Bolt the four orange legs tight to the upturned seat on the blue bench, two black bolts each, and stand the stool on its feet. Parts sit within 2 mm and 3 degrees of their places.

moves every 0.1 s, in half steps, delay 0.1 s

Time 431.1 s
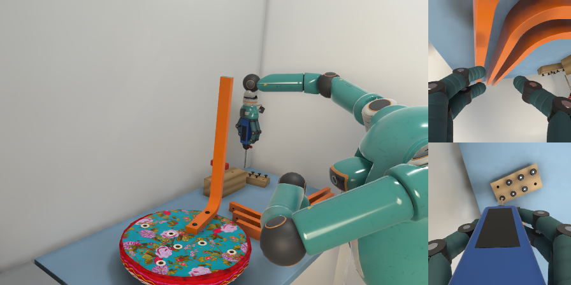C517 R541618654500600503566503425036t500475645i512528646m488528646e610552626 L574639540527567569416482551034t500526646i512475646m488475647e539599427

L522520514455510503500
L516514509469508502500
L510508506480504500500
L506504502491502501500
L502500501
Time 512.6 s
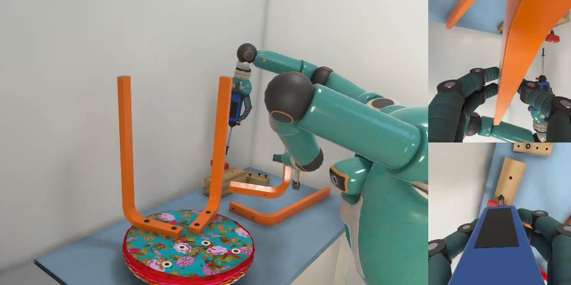C517 R521585619487599507595515472036t500475645i512527646m488527647e602547622 L565599542502533594400492505013t500523645i512493646m488493646e536532436

R432440413506462507500 L449460450559494514500e492642380
R434446414507462505500 L451464451559494514500e507640396
R433440416506460507500 L450460453558494516500e521620420
R434444414506460507500 L450464453558494516500e522598447
R433442416506462507500 L454472448554498512500e520568463
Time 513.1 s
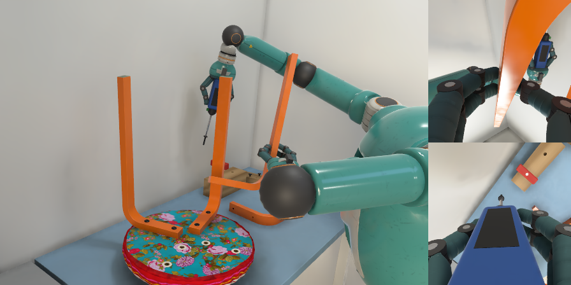C517 R501569596479597507597521509036t500475645i512527646m488527647e582542610 L549586529493478597402482489013t500523645i512493646m488493646e534567406

R433444416507462505500 L462484441545504506500
R434444414507462505500 L470504427530514500500
R439446412506462507500 L480524413518524494500
R453458406507466505500 L489544402506532490500e517478459
R467472402506472502500 L492556395497538486500
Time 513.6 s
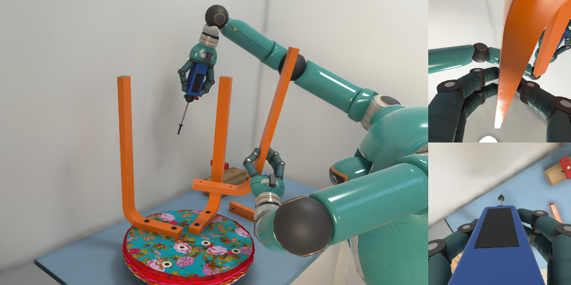C517 R483555572472596503586524544036t500475645i512527646m488527647e565533587 L539586508502449586401486494013t500523644i512493646m488493646e540576395

R486490394503478499500 L493560393494542484500
R503506390501482498500 L493560397493540486500
R516516385500486496500 L494552411494534489500
R521520383500486494500 L495540429496528490500
R522520381500488494500 L498526454499520493500
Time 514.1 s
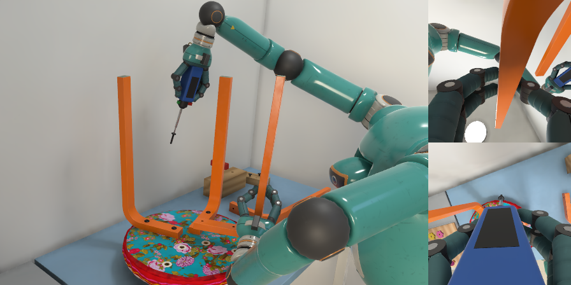C517 R481555542474596500577521560036t500475645i512527646m488527647e559531570 L538602482526452584404499528013t500523644i512493646m488493646e544573388

R522522381499488493500 L500516474500512496500
R524522382499488493500 L499506491
R525524385499488493500
R529532395499488491500
R533544410500486489500
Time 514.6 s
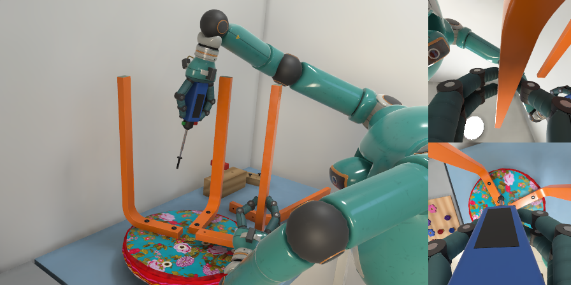C517 R487562510480598497571516569036t500475645i512527646m488527647e555533554 L537605476530451582407502536013t500523644i512493646m488493646e544574388

R542560431501486487500
R548574448502488486500 Lt500473488m500522487
R548578468501488483500
R543570479500490485500
R533552488500494489500
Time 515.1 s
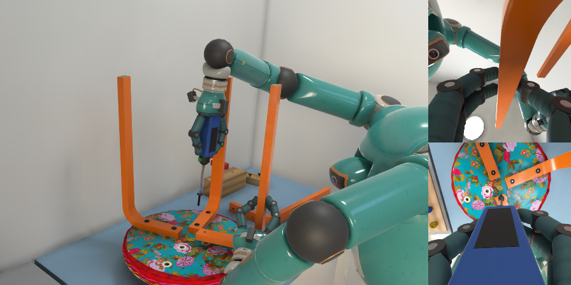C517 R499581494494600496564507577036t500475645i512527646m488527647e552542548 L537605476530452582407502536013t500523644i512493646m488493646e544574388

R523532492500496494500
R512514498
R504504502501500498500
R499498502501500498500
hold
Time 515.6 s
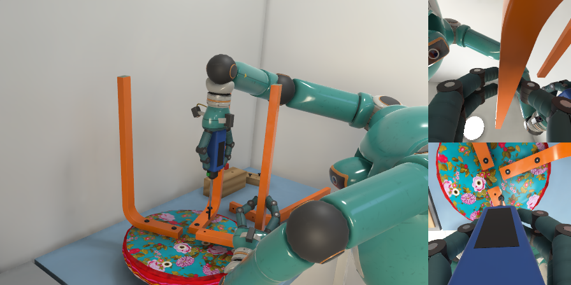C517 R504588493499600497562503578036t500475645i512527646m488527647e551547550 L537605476530452582407502536013t500523644i512493646m488493646e544574388

hold
R500504496 L503502499
R499512493 L504506500501500503500
R498522490 L504512500504502502500
R496528490 L507516499506502502500
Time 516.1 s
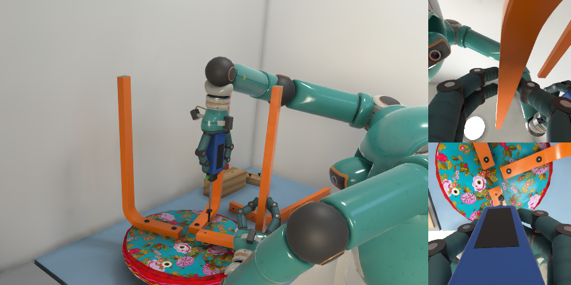C517 R503590492499600497562503578036t500475645i512527646m488527647e550548549 L538606476531451582407501536013t500523644i512493646m488493646e544575388

R498528490 L509518499506502502500
R499526493499500502500 L506516500
R501518498 L504512500502500501500
R500512500 L503510499502500501500
R500506500 L502506501
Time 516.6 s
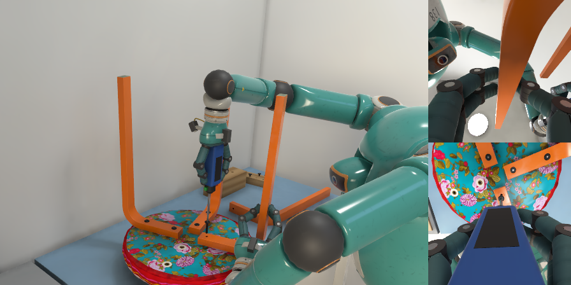C517 R503597490498600497562504578036t500475645i512527646m488527647e550552548 L539611476532449580407499537013t500523644i512493646m488493646e543580390

L500504500
hold
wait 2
R500498500
R500500500
R500502500
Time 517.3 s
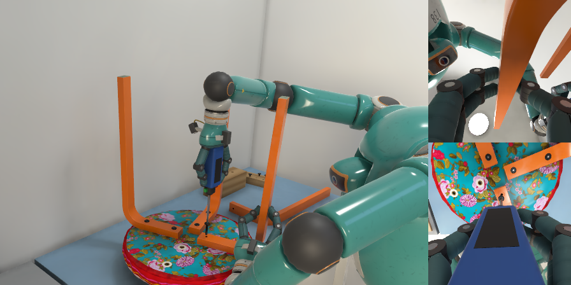C517 R503598490498600496562504578036t500475645i512527646m488527647e550552548 L539612476532449579407498537013t500523644i512493646m488493646e543581391

R502504501 Li500520490
R502504501
R500504500
R500504500
R500504500
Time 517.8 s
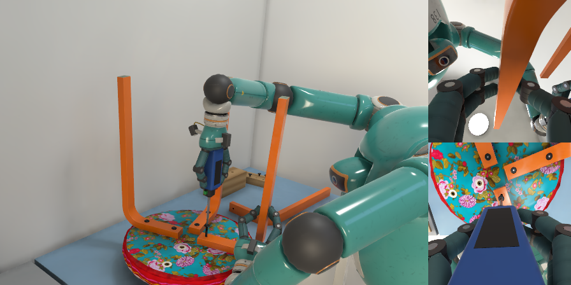C517 R503599490498600496562504578036t500475645i512527646m488527647e550553549 L539612476532449579407498537013t500523644i512493646m488493646e543581391

R500506500
R500510500501500498500
R500498500
R500498500500500500500
hold
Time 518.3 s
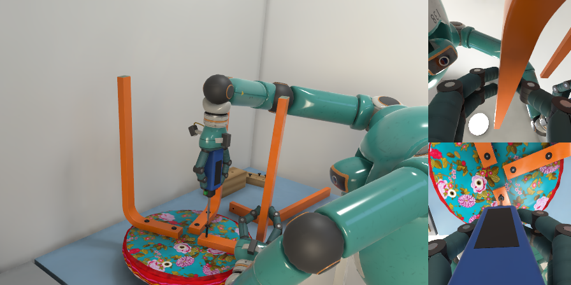C517 R503599490499600497562503578036t500475645i512527646m488527647e550553548 L539612476532448579407498537013t500523644i512493646m488493646e543581391

hold
hold
hold
R500494500
R500490500
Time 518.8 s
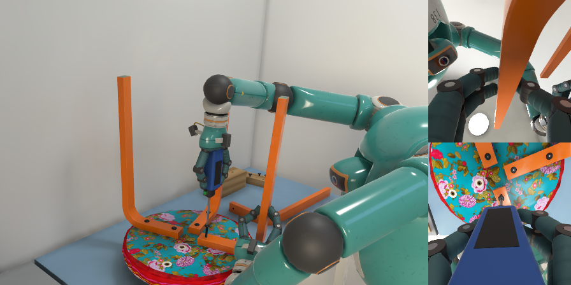C517 R503599490498600496562504578036t500475645i512527646m488527647e550553549 L539612476532449580407498537013t500523644i512493646m488493646e543581391

R500486500503500499500
R500486500
hold
Ri500478493m500475490
R500498500
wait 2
R500500500
hold
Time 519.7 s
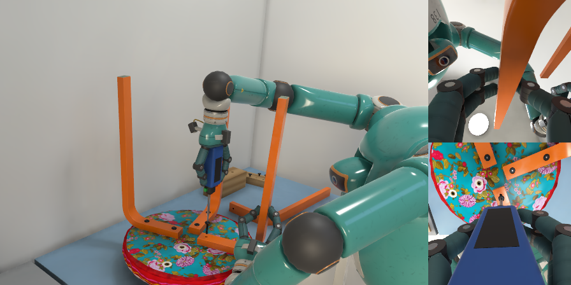C517 R503597490499600498562502578036t500475645i512527646m488528647e550552547 L539612476532449579407498537013t500523644i512493646m488493646e543581391

R500502500497500501500
R500504500
R500506500
R500506500
R502504501
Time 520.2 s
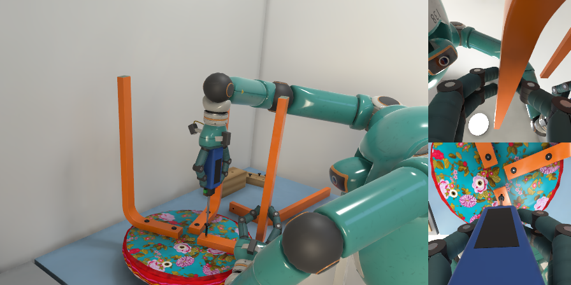C517 R503599490498600496562504578036t500475645i512527646m488528647e550553548 L539612476532449579407498537013t500523644i512493646m488493646e543581391

R502502501 Lt500474489m500523487
R499504502
R500506500
R500506500
R500506500
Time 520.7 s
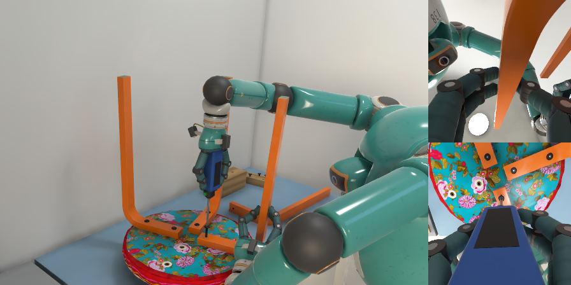C517 R503600490499600496562504578036t500475645i512527646m488528647e550554549 L539612476532449579407498537013t500523644i512493646m488493646e543581391

R500508500
R502510501
R502510501
R500508500
R500506500
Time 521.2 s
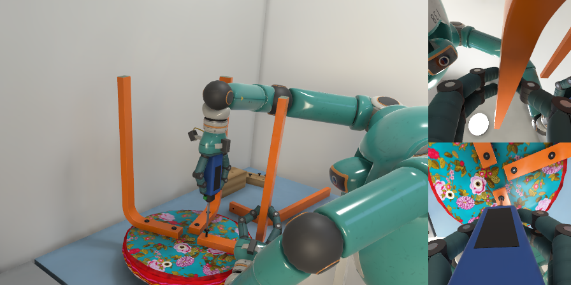C517 R503603490499600497562504578036t500475645i512527646m488528647e550555549 L539612476532449579407498537013t500523644i512493646m488493646e543581391

R500504500
R500502500
R500500500
hold
hold
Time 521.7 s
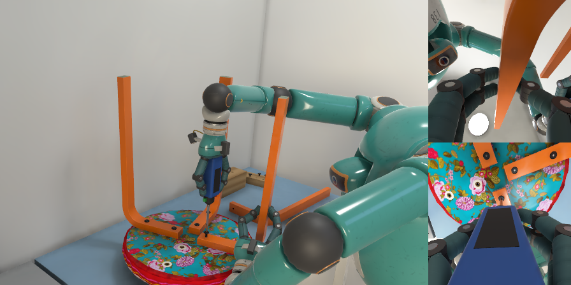C517 R503605490499600496562504578036t500475645i512527646m488528647e549556549 L539612476532449580407498537013t500523644i512493646m488493646e543581391

R500502500
R500508500
R500514500
R500518500
R500520500
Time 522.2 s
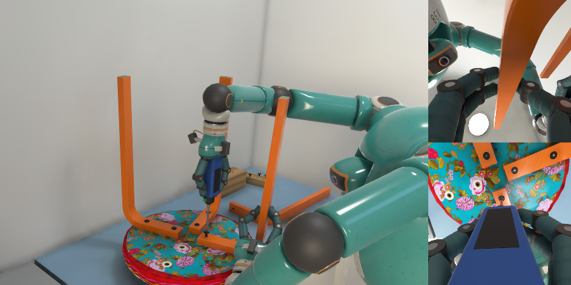C517 R503605490498600496562504578036t500475645i512527646m488528646e550556549 L539612476532449580407498537013t500523644i512493646m488493646e543581391

R498522499
Rt500529487i500477492m500476492
hold
hold
hold
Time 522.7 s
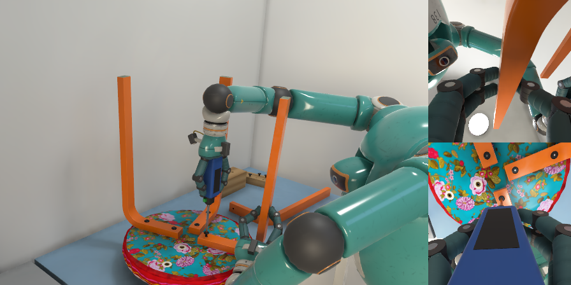C517 R503605490498600496562504578035t500475645i512527646m488528646e550556549 L540612476532449579407498537013t500523644i512493646m488493646e543581391

hold
hold
R500520500
hold
R499520502
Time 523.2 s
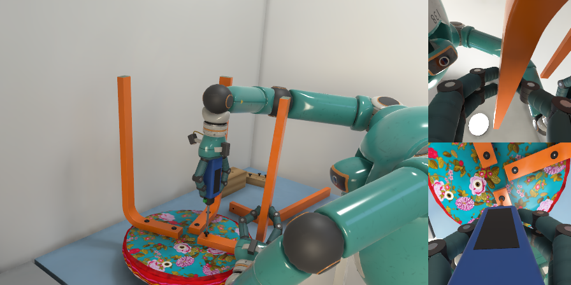C517 R503605490498600496562504578035t500475645i512527646m488528646e549556549 L540612476532449579407498537013t500523644i512493646m488493646e543581391

Lm500524486
R500520500
R500522500
hold
hold
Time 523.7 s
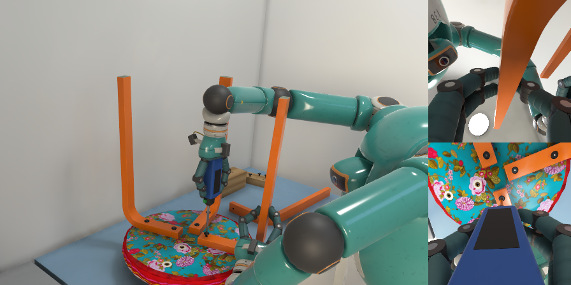C517 R503606490498600496562504578035t500475645i512527646m488528646e549557549 L540612476532449580407498537013t500523644i512493646m488493646e543581391

hold
R497522501
hold
hold
hold
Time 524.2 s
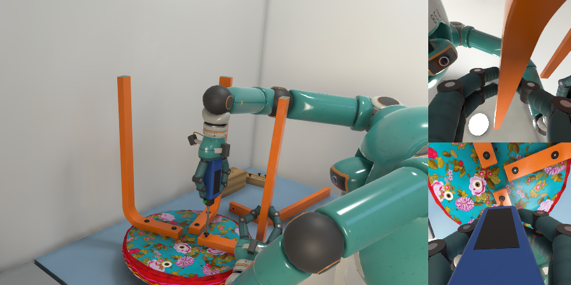C517 R503606490498600496562504578036t500475645i512527646m488528646e549557549 L540612476532449580407498537013t500523644i512493646m488493646e543581391

R500522500
hold
hold
hold
R500522500
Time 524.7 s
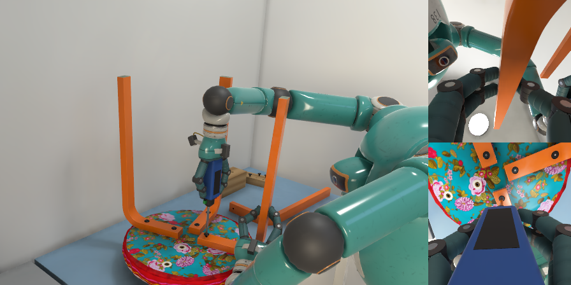C517 R503606490498600497562504578036t500475645i512527646m488528646e549557549 L539612476532449580407498537013t500523644i512493646m488493646e543581391

hold
R497522501
R497524501
hold
hold
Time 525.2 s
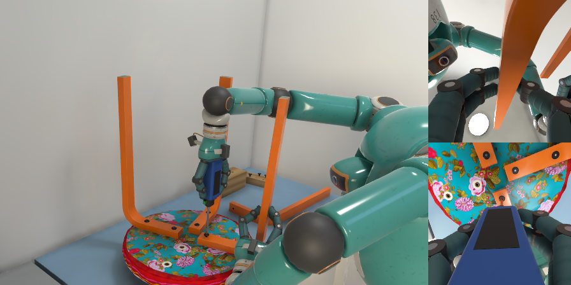C517 R503606490498600497562504578035t500475645i512527646m488528646e549557549 L539612476532449580407498537013t500523644i512493646m488493646e543581391

hold
R500522500
R500522500
hold
R499524502
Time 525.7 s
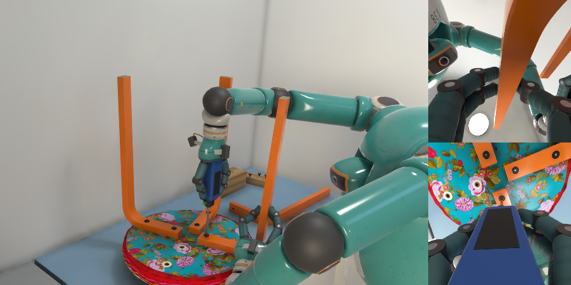C517 R503607490498600497562504578036t500475645i512527646m488528646e549557549 L539612476532449580407498537013t500523644i512493646m488493646e543581391

hold
hold
hold
hold
R498522499
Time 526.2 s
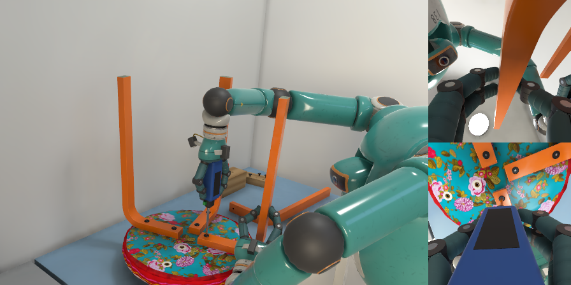C517 R503607490498600496562504579036t500475645i512527646m488528646e549557549 L539612476532449580407498537013t500523644i512493646m488493646e543581391

hold
hold
hold
R500516500
R499508502
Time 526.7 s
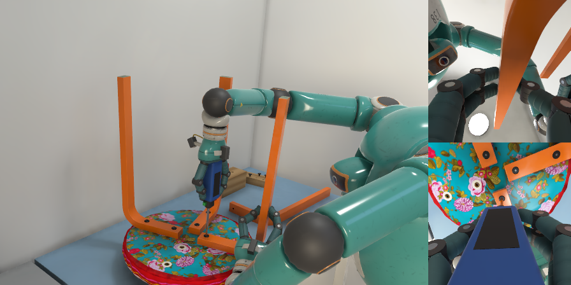C517 R503607490498600497562504578036t500475645i512527646m488528646e549558549 L539612476532449580407498537013t500523644i512493646m488493646e543581391

R499492502
R496474505499502502500
R487450516500508504500
R477436529503514508500
R464430545504522512500
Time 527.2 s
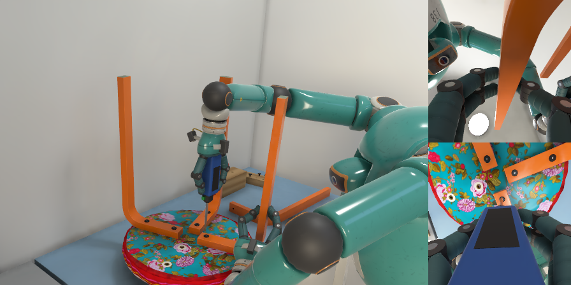C517 R501602491497600497564504577036t500475645i512527646m488528646e550554550 L539611476532449580407498537013t500523644i512493646m488493646e543581391

R454426557503526514500
R446420566505530515500
R445420570504532517500
R450426577500528515500
R458434584496522509500
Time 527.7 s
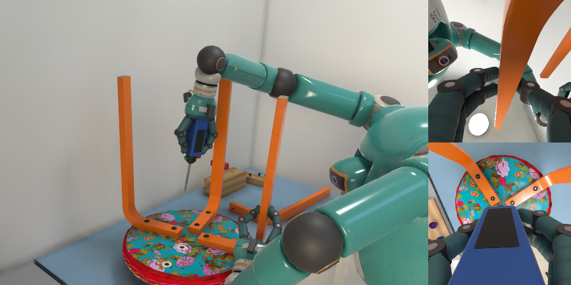C517 R488581507484599503580512559036t500475645i512527646m488528646e552542553 L539611476532449579407498537013t500523644i512493646m488493646e543581391

R473446595490514502500
R486460607484506497500
R499474617480498491500
R510484621477494488500
R522496618479498489500
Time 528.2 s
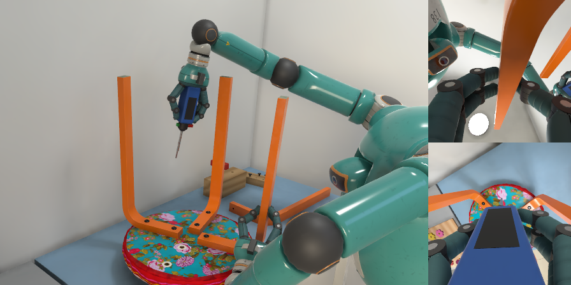C517 R482567535482598494586519548036t500475645i512527646m488528646e556537567 L539611476532449580407498537013t500523644i512493646m488493646e543581391

R535508612482508490500
R550520603490520492500
R561532597497528492500
R570538592500534494500
R572542591501538492500
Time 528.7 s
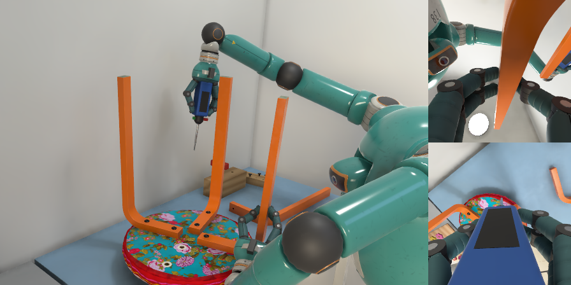C517 R494571564488598482592518535036t500475645i512527646m488528646e566543593 L539611476532449580407498537013t500523644i512493646m488493646e543581391

R573542589503538493500
R573544589503538493500
R573544589502538494500
R573542589502538494500
R573542589503538493500
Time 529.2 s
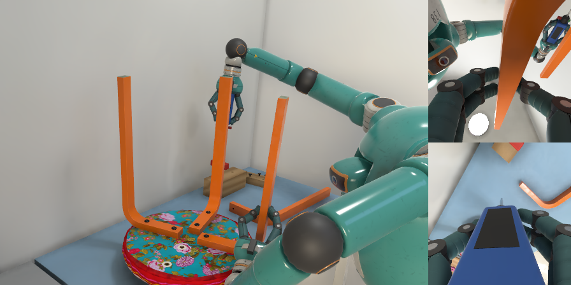C517 R514583589489599489599512501036t500475645i512527646m488528646e588548616 L539612476532449580407498537013t500523644i512493646m488493646e543581391

R572542591503538493500
R572542591503538493500
R573542589503538493500
R573542589505538493500
R572542591504538495500
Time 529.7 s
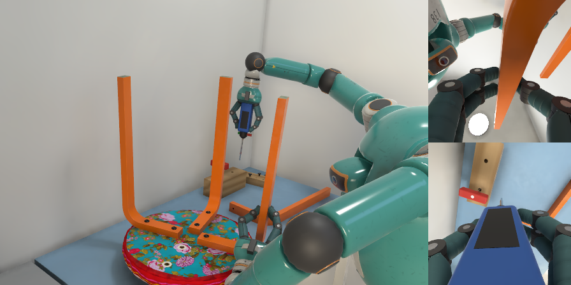C517 R535595613492600495593506465036t500475645i512527646m488528646e612548625 L539612476532449580407498537013t500523644i512493646m488493646e543581391

R573542589502538494500
R573542589503538493500
R568542585505536493500
R564542579504534495500
R551540565502528496500
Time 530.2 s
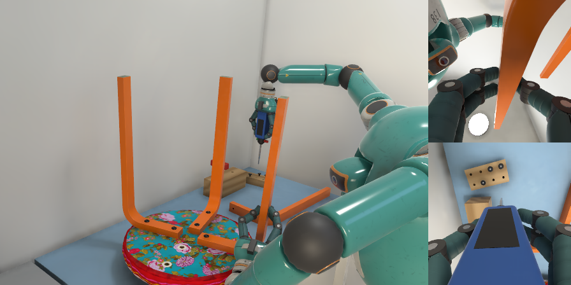C517 R555607638497600500575503434036t500475645i512527646m488528646e630543626 L539612476532449580407498537013t500523644i512493646m488493646e543581391

R536538548502520496500
R521534526503512499500
R511528511
R504518502
R500512500
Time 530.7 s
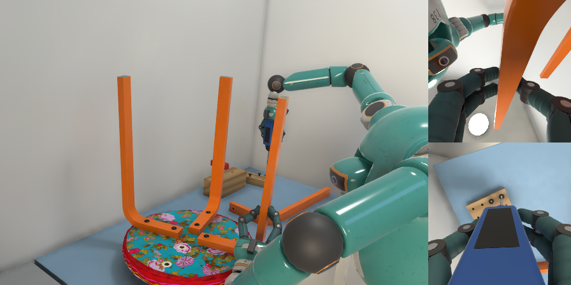C517 R564617649498600502563503423036t500475645i512527646m488528646e634542626 L539612476532449580407498537013t500523644i512493646m488493646e543581391

hold
R500500500
hold
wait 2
R498500499
R499504497
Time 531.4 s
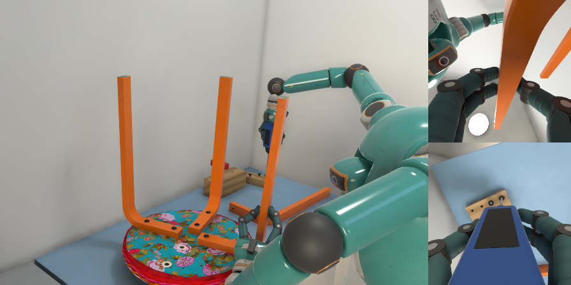C517 R564619649499600503563503423036t500475645i512527646m488528646e634543626 L539612476532449580407498537013t500523644i512493646m488493646e543581391

R499506497
R501506498497498501500
R501508498
R500508500500500500500
R500510500
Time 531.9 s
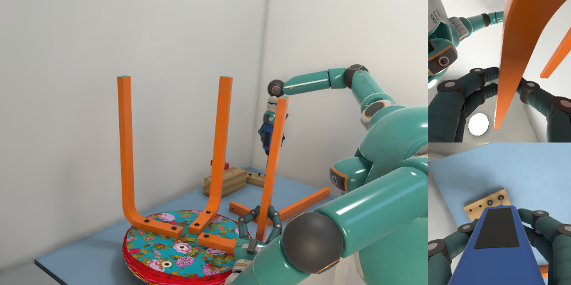C517 R564621649498600502564502423036t500475645i512527646m488528646e634543626 L539612476532449580407498537013t500523644i512493646m488493646e543581391

R500508500
R501508498
hold
Li500519490m500525485
hold
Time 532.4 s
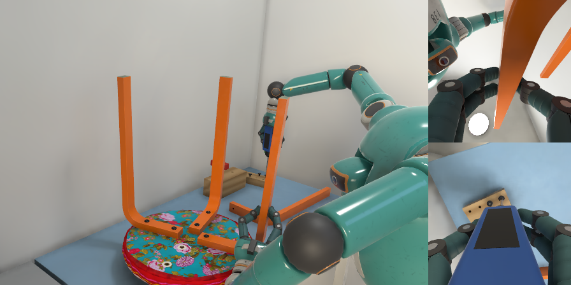C517 R564623649498600502564503423036t500475645i512527646m488528646e633544627 L539612476532449579407498537013t500523644i512493646m488493646e543581391

R500500500
R500492500
R500482500
R500464500
R499452497
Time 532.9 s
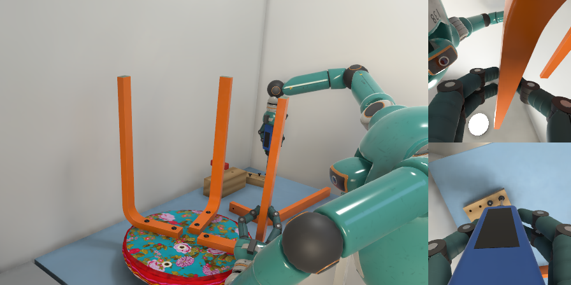C517 R564621649498600502564502423036t500475645i512527646m488528646e634544626 L539612476532449580407498537013t500523644i512493646m488493646e543581391

R494446493500498500500
R484444482499494502500
R466450457497486501500
R447456434497478501500
R435464418497472503500
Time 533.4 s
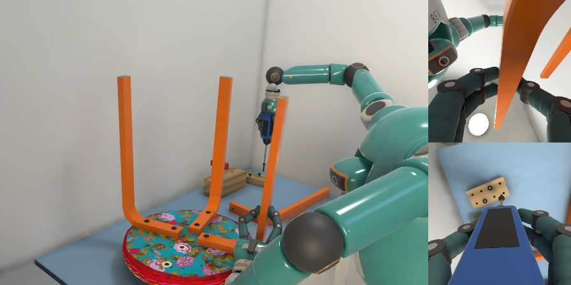C517 R559607642497600501570502428036t500475645i512527646m488528646e633542626 L539612476532449580407498537013t500523644i512493646m488493646e543581391

R426468408496470505500e443520502
R422468407496470505500e429522498
R423466405494468504500e424522494
R425468405494468504500e420520488
R425470405496468505500e415518481
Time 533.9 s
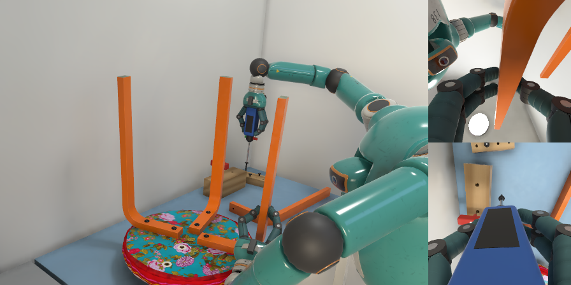C517 R538598617494600495587503451036t500475645i512527646m488528646e617548626 L539611476532449580407498537013t500523644i512493646m488493646e543581391

R422470407496468505500e411514474
R422466407496470505500
R425466405496470505500
R425468405496468505500
R424470407496468505500
